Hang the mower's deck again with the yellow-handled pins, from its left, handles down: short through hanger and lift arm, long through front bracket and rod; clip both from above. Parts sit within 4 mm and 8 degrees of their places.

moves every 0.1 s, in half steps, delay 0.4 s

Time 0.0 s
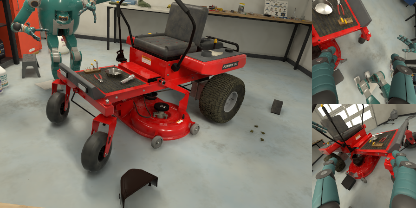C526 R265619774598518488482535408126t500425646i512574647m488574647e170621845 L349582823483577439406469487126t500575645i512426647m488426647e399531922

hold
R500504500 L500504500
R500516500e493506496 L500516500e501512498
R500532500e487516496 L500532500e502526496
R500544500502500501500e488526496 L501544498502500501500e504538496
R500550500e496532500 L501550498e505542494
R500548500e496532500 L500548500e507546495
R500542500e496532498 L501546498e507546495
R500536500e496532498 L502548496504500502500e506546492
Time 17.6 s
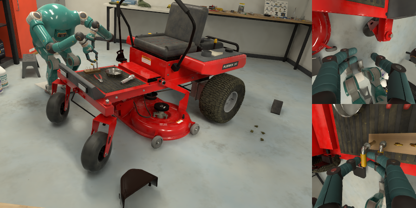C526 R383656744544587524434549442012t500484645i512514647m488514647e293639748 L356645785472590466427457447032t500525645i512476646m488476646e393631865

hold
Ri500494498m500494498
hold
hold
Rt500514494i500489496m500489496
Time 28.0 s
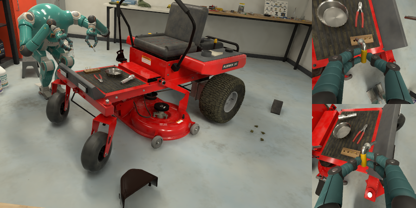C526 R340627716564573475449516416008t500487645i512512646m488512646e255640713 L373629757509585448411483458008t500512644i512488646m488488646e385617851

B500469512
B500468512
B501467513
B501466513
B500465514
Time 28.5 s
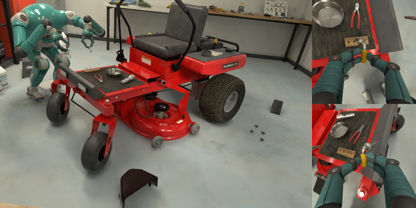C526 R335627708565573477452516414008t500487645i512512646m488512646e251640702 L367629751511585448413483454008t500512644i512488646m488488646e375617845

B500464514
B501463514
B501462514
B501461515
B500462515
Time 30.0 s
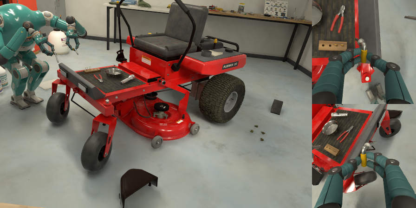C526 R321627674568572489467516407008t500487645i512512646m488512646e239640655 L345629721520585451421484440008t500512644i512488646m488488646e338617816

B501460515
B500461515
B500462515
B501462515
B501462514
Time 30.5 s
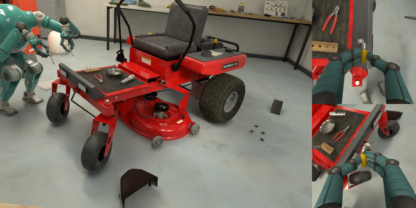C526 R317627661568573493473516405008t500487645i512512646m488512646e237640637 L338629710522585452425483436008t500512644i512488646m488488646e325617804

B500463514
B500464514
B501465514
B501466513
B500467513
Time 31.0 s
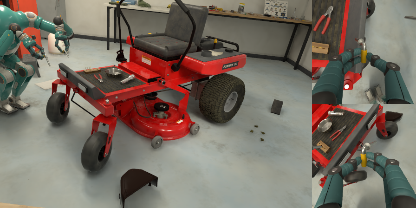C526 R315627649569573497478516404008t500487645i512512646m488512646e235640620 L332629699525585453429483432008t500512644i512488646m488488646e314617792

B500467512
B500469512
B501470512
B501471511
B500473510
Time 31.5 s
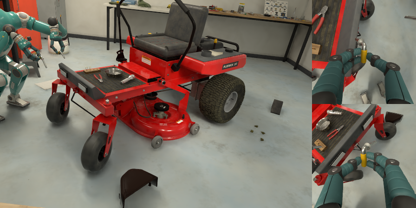C526 R312627638569572500483516403008t500487645i512512646m488512646e235640605 L328629689528585455432484428008t500512644i512488646m488488646e305617781

B500475510
B500476510
B500477509
B500478508
B500480507
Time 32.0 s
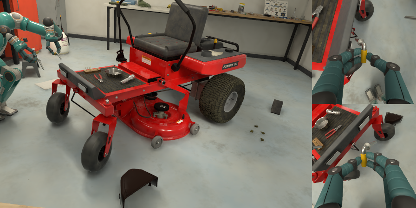C526 R311627629569572503487516402008t500487645i512512646m488512646e235640592 L324629680529585456436484425008t500512644i512488646m488488646e297617771

B500482507
B500484506
B500485506
B500487505
B500488505
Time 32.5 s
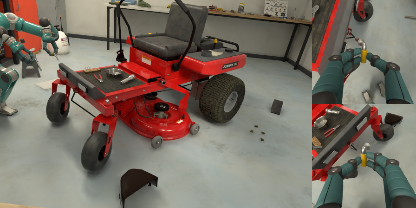C526 R310627622569572505490516402008t500487645i512512646m488512646e235640582 L322629673531585457438484423008t500512644i512488646m488488646e292617763

B500490504
B500492503
B500494502
B500496502
hold
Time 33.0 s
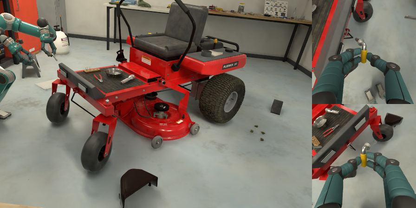C526 R310627617569572507493516402008t500487645i512512646m488512646e236640576 L321629669532585457440484422008t500512644i512488646m488488646e288617758

B500499500
hold
hold
hold
hold
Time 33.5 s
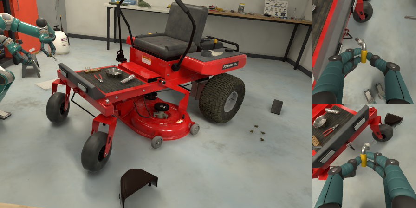C526 R310627616569572507493516402008t500487645i512512646m488512646e236640574 L320629668532585458440484422008t500512644i512488646m488488646e287617756

E512495
E539485
E572472
E599462
E608458
Lt500478489m500520491 E598462
E570473
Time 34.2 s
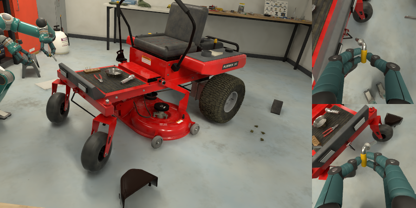C526 R310627616569572507493516402008t500487645i512512646m488512646e236640574 L320629668532585458440484422008t500512644i512488646m488488646e287617756

hold
hold
hold
hold
hold
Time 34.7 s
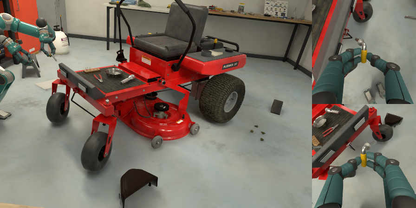C526 R310627616569572507493516402008t500487645i512512646m488512646e236640574 L320629668532585458440484422008t500513645i512488646m488488646e287617756

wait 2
B501499500
Rt500522489m500480490 B503498500
B505496500
B508494500
B511491500
B514489499
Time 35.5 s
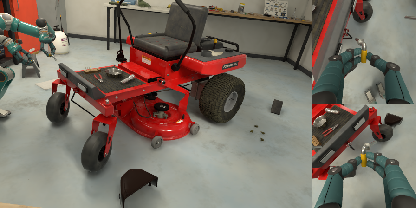C526 R310627616569572507493516402008t500487645i512512646m488512646e236640574 L320629668532585458440483422008t500513645i512488646m488488646e287617756

B516487499
B518485500
B521483500
B524482499
B526480499
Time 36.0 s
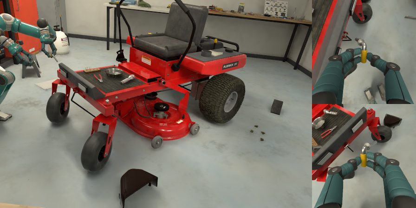C526 R314627611569572507493516402008t500487645i512512646m488511646e240640569 L324629663532585458440484422008t500513645i512488646m488488646e291617751

B528478499
B530475499
B532474499
B534473499
B537471499
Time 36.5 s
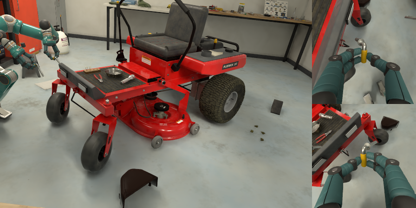C526 R324627599569573507493516402008t500487645i512512646m488511646e250640557 L334629651532585458440483422008t500513645i512488646m488488646e301617739

B538469499
B540468499
B542467499
B543466499
B544465499
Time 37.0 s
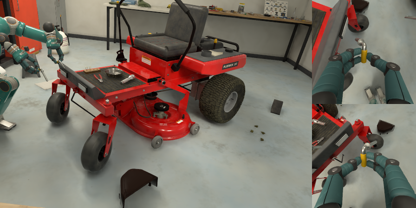C526 R338627580569572507492516402008t500487645i512512646m488511646e264640538 L348629632532585457440483422008t500513645i512488646m488488646e316617720

B546463499
B547463499
B547462499
B548462499
B549461499
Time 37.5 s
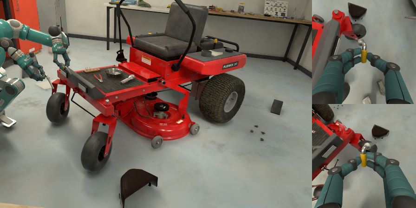C526 R356627556569572506492516402008t500487645i512512646m488511646e282640515 L367629608532585457439484422008t500513645i512488646m488488646e335617696

B550460498
B549460498
B550460499
B551460499
B551460499
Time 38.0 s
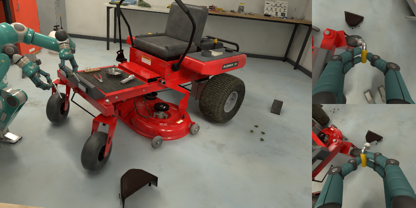C526 R377627529569573506492516402008t500487645i512512646m488511646e303640488 L388629581531585457439484423008t500513645i512488646m488488646e356616669

B550460499
B549460499
B549460498
B549461498
B549462499
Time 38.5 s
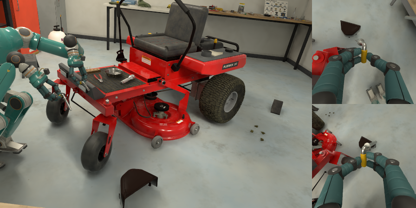C526 R399627501569573506491516402008t500487645i512512646m488511646e324640460 L410629553531585457439483423008t500513645i512488646m488488646e379617641

B547463499
B546463499
B545464499
B544465499
B542466499
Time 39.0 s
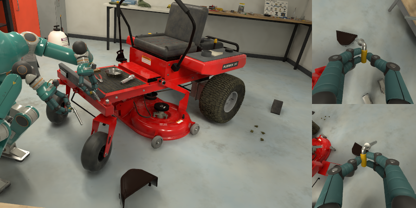C526 R420627472569573505491516402008t500487645i512512646m488511646e345640432 L431629524531585457438484423008t500513645i512488646m488488646e400617613

B541468499
B539469499
B537470499
B535471499
B533474499
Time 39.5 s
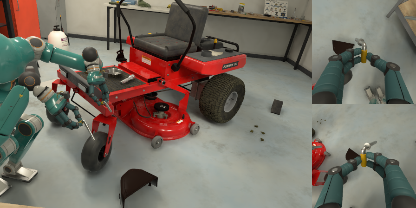C526 R439627447569573505490516402008t500487645i512512646m488511646e363640407 L450629499531585457438484423008t500513645i512488646m488488646e420617587

B531476499
B530477499
B528478499
B524480499
B522482500
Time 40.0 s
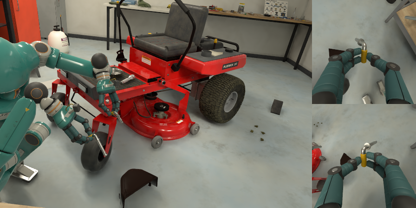C526 R454627426569573505490516402008t500487645i512512646m488511646e379640386 L466629478531585457438484424008t500513645i512488646m488488646e436617566

B520484500
B518486500
B515488499
B512490499
B509493500
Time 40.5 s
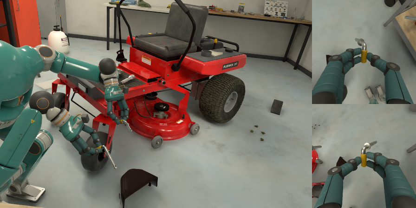C526 R465627411569572505490516402008t500487645i512512646m488511646e390640371 L477629462530585457437484424008t500513645i512488646m488488646e447617551

B507495500
B504497500
B502498500
B502498501
B504497504
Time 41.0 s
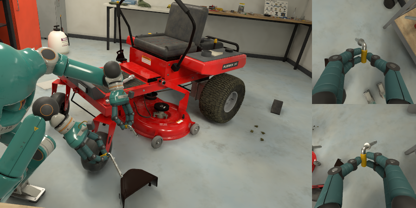C526 R471627403569573505489516402008t500487645i512512646m488511646e395640363 L483629454530585457437484424008t500513645i512488646m488488646e453617543

B507495507
B511493510
B514490512
B517488515
B519486518
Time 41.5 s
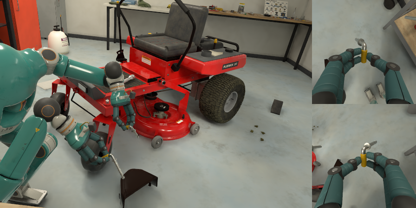C526 R473627401569572505490516402008t500487645i512512646m488511646e397640362 L484629453531585457438484424008t500513645i512488646m488488646e454617542

B522485520
B525483523
B528481525
B531479528
B533477530
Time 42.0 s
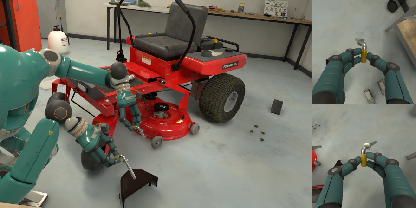C526 R482627402568572508495516401008t500487645i512512646m488511646e410640358 L492629454533585458442483421008t500513645i512488646m488488646e457617541

B536476532
B538474534
B541473537
B542472539
B545470540
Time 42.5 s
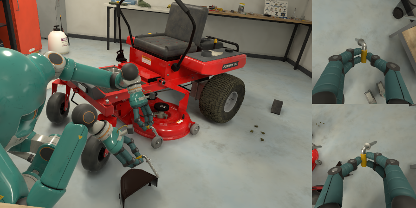C526 R502627403567572515505516401008t500487645i512512646m488511646e434640353 L506629456537585462450483415008t500513645i512488646m488488646e463617539

B547469542
B548468543
B549467544
B552466546
B553465548
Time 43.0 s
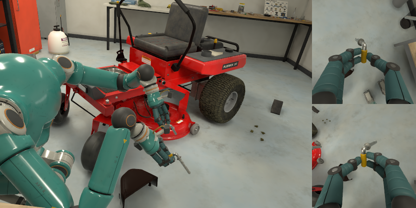C526 R529627409564572525519516403008t500487645i512512646m488511646e469640349 L526629462542585467462483409008t500513645i512488646m488488646e471617538

B554464549
B555464549
B556463550
B556464550
B557463551
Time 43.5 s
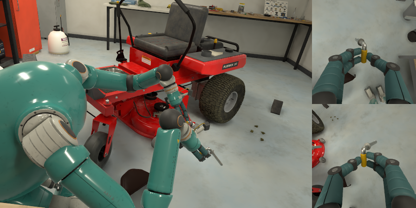C526 R561627420559573535535516408008t500487645i512512646m488511646e512640351 L548629472547585475479483404008t500513645i512488646m488488646e481617537

B557463551
B558462552
B557463551
B557463551
B556463550
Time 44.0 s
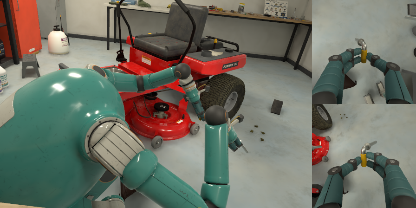C526 R593627439551573546552516416008t500487645i512512646m488511646e558640362 L571629488551585484497483401008t500513645i512488646m488488646e493617539

B556463550
B556463550
B555464549
B553465548
B552466547
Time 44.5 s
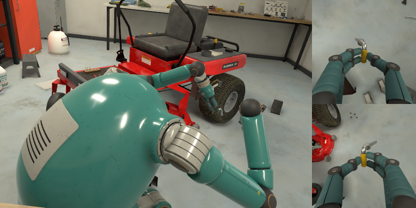C526 R622627465541573555568516428008t500487645i512512646m488511646e602640382 L590629508553585495517483403008t500513645i512488646m488488646e503617543

B550467545
B549468544
B548468542
B546469541
B543471539
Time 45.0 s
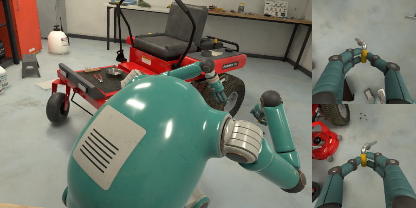C526 R644627494530573562580516442008t500487645i512512646m488511646e640640409 L605629530553585505535484408008t500513645i512488646m488488646e513617549

B540473537
B539474535
B537475533
B534477530
B531479529
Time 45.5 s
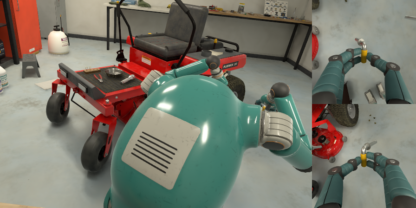C526 R658628522520573566588516455008t500487645i512512646m488511646e668640438 L614629552551585513549484414008t500513645i512488646m488488646e520617555

B529480526
B526482524
B523484521
B520486519
B517488516
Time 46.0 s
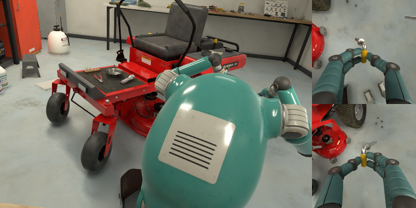C526 R666627545512573568593516467008t500487645i512512646m488511646e686640463 L618629569549585519559483421008t500513645i512488646m488488646e525617561

B515490513
B512492510
B508494508
B505496505
Ri500480490m500481491
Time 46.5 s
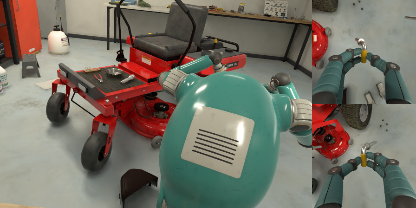C526 R669627560506573569595516474008t500487645i512512646m488511646e696640480 L620629580548585523565483426008t500513645i512488646m488488646e527617565

hold
hold
hold
hold
R521516479501488490500 L490528503510500499500
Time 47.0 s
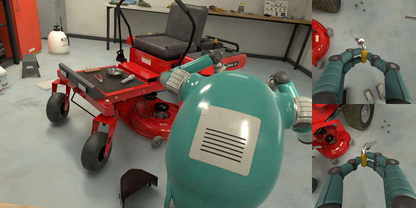C526 R670627565505573569596516477008t500487645i512512646m488511646e699640485 L621629584547585524567484428008t500513645i512488646m488488646e528617566

R544532460505478480500 L481556505520502499500
R549538452505474478500 L479566505524502499500
R547540452505472478500 L481564507524500501500
R543542452505474478500 L481564507524498501500
R541546451505474477500 L481566507524500503500
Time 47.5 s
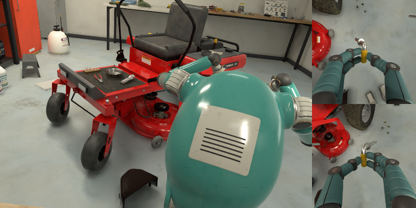C526 R673630562504572569598511482008t500487645i512512646m488511646e701641482 L619633584547583529567487427008t500513645i512488646m488488646e527618565

R537550451508474475500 L482564510523500505500e471526478
R531552450507476477500 L484562510523498505500e479524479
R525558449507478477500 L484564510523496505500e483530477
R519562450508478475500 L486564510523496505500e487532476
R511570449508478473500 L489564509523496507500
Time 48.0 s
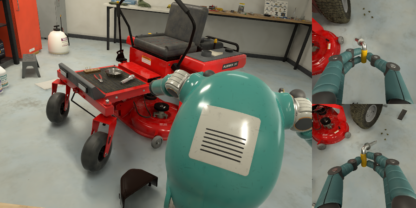C526 R685641549501568574599490508008t500487645i512512646m488511646e710644452 L614651587546576546567505426008t500513645i512488646m488488646e516628559

R501574450508480473500 L493560505523496507500
R487576452508480473500 L498556500523496509500
R476576454508480473500 L503552494523494509500
R465572459506482473500 L510548489521492509500e529538478
R457570462506484471500 L515546482521492509500e535538479
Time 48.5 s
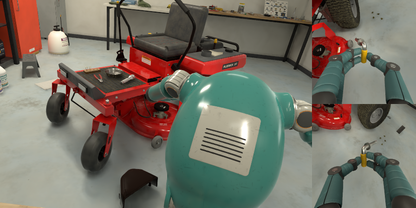C526 R690659535500563578590466528008t500487645i512512646m488511646e708643422 L610668590540566563568525431008t500513645i512488646m488488646e512636552

R450566465506484469500 L517540478521492509500e542540476
R444564466506484469500 L520538475521492509500e546540472
R438560469504484470500 L524536471521490509500e553538471
R435556473504486470500 L527534467519490511500e557534472
R444546480504488474500 L527528469517492510500
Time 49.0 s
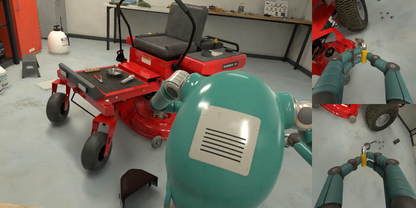C526 R682679524502558582571442540008t500487645i512512646m488511646e696646403 L612682587531554578569544442008t500513645i512488646m488488646e518647546

R456532486501492482500 L524522473515492508500
R475518490499496490500 L514514484
R492506497 L505504495
L500500498500500500500
hold
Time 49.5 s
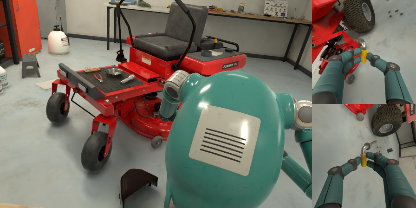C526 R666694516505553584547424545008t500487645i512512646m488511646e677653394 L618690580519542589568560457008t500513645i512488646m488488646e532657538

L500502500
R500508500e492510497 L500510500e499508504
R500524500e478526495 L500524500e501526506
R502538498e473540494 L500540500500500502500e499544506
R502546500e470546496 L500548500e499552506
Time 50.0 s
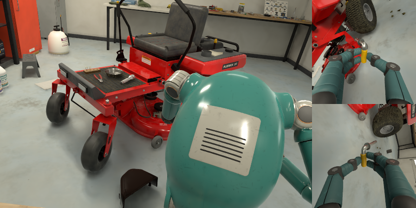C526 R664696516506554584544423546008t500487645i512512646m488511646e673654393 L620691578518540590568561460008t500513645i512488646m488488646e536658536

R500550500e472546498 L500550502e499552504
R500548500e478542499 L500546502e499550504
R502540500e484538500 L500540500e499546506
R502536500e486536500 L502536500e501544508
R500536500e486536500 L502536500e501542506
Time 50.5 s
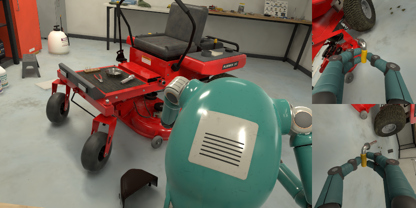C526 R664705516506554584544423546008t500487645i512512646m488511646e667661393 L620701578517540590567562459008t500513645i512488646m488488646e536667537

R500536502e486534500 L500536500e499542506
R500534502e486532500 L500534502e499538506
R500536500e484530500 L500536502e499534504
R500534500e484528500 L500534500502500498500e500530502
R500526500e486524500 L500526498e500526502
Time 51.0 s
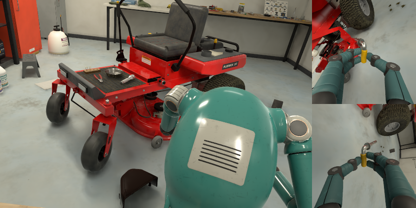C526 R664717515506554584544423546008t500487645i512512646m488511646e663672392 L620713578517540590568562459008t500513645i512488646m488488646e537680538

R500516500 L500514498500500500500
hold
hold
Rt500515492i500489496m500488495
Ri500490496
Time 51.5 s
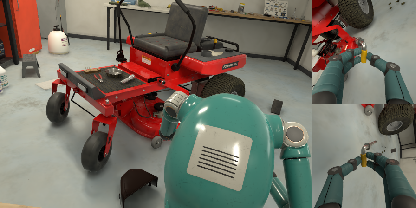C526 R664725516506554584544423546008t500487645i512512646m488511646e659680393 L620721578518539590568562460008t500513645i512488646m488488646e537689539

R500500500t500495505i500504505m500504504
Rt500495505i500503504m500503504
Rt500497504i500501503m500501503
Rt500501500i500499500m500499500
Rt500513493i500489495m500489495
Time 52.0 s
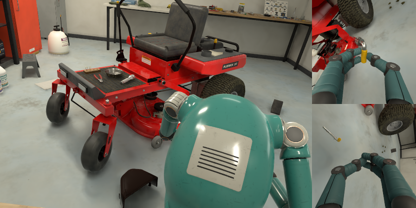C526 R664726516506554584544423546000t500498641i512502643m488502643e658681393 L620721578518539590568562460008t500513645i512488646m488488646e537689539

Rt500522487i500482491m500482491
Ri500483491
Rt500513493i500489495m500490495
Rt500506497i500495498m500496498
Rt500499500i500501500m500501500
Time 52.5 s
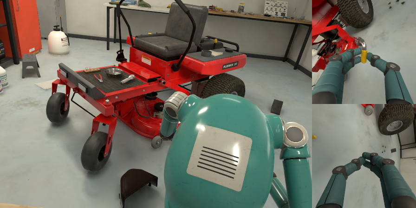C526 R664726516506554584544423546000t500496644i512503645m488503645e658681393 L620721578518539590568562460008t500513645i512488646m488488646e537689539

R498500500t500498501i500502501m500502501
R486502500493494491500t500494501i500505501m500505501
R474504498485488480500t500486501i500513501m500513501
R468504497482484473500t500481501i500519501m500519501
R468506497481482475500t500484501
R468508499481482477500i500511500
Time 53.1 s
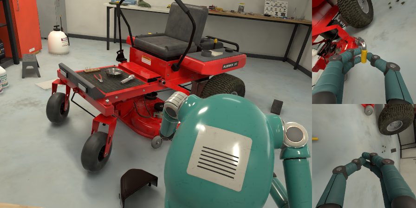C526 R664726516506554584544423546000t500496644i512504646m488504646e658681393 L620721578518539590568562460008t500513645i512488646m488488646e537689539

R470508498481482477500i500505500
R470508498479480477500t500499500i500501500
R470510500479480477500
R472512500481480479500
R472514498480478481500
